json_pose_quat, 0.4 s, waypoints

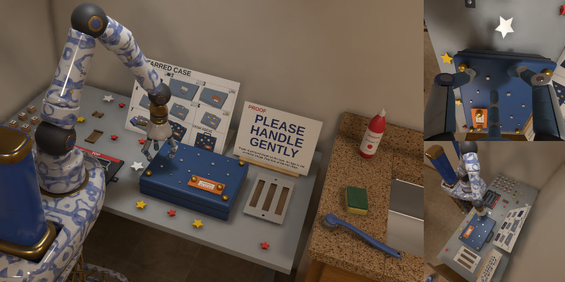R 327 -216 124, 0 0 -100, 86 -50 0, 56, tips 0 -36 147, 31 18 147, -32 18 146. Base. Camera -855 -627 1215, 76 15 -63, 26 -96 9
{"arm": {"position": [0.327, -0.216, 0.124], "rotation": [0.000, 0.867, 0.499, -0.001], "gripper": 0.056, "thumb": [0.000, -0.036, 0.147], "index": [0.031, 0.018, 0.147], "middle": [-0.032, 0.018, 0.146]}, "base": [0.000, 0.000, 0.000]}

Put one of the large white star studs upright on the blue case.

{"arm": {"position": [0.345, -0.141, 0.099], "rotation": [0.000, 0.705, 0.709, 0.001], "gripper": 0.055, "thumb": [0.000, -0.036, 0.146], "middle": [-0.031, 0.018, 0.146]}}
